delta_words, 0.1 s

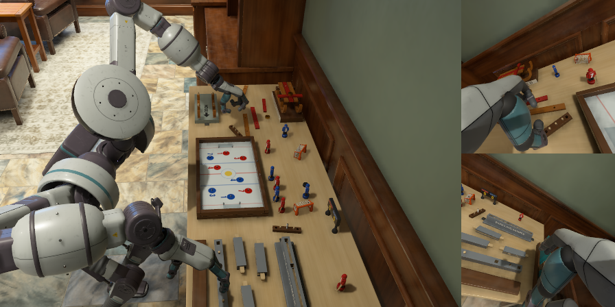R -73 897 584, 0 100 0, 99 0 -16, 119, tips 21 -14 152, 30 130 154, 6 130 155. L 36 1016 1584, 5 100 -7, -93 2 -37, 20, tips 24 -30 133, 25 -86 136, 8 -54 93. Base. Camera 1127, 1 63 78, 100 -2 0

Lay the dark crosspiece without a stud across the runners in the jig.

R away 1 L down 9 away 1 ccw 4 close 1t500500500i500501500m500500500 B500500500
